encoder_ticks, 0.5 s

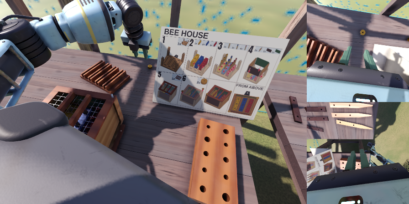R joints 160 64 -108 106 -67 105 101, 440 -366 302, 0 0 -100, -86 -51 0, 14. L joints 115 48 -84 81 74 -80 -137, 652 354 124, 31 6 -95, 18 -98 0, 38. Torso joints 384. Base. Head 29 52. Camera 189 36 480, 55 30 -78, 48 -88 0
3874,2779,821,3248,1282,3240,3197,14,3361,2596,1097,2966,2895,1136,494,38,384,0,0,2048,2374,2634

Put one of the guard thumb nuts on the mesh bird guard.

3873,2780,820,3249,1282,3239,3197,14,3306,2486,1075,2762,2835,1297,432,38,384,0,0,2048,2374,2634
